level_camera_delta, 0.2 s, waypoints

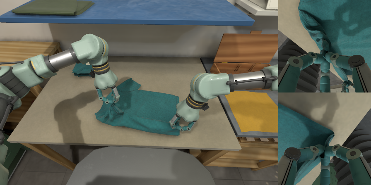R 166 535 267, -22 97 -13, -17 -17 -97, 0, tips 0 -10 144, 4 4 141, -6 5 142. L -117 464 355, 15 96 -22, 17 20 96, 0, tips 0 10 144, 5 -5 142, -5 -1 141. Base. Head 3 49. Camera 593, 0 75 66, 100 0 0

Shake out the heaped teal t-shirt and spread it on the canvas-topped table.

R503508511497500499512t500518489i480488484m520487484 L507524535501500499513t500482489i479514482m520510484 B500500500 E501498
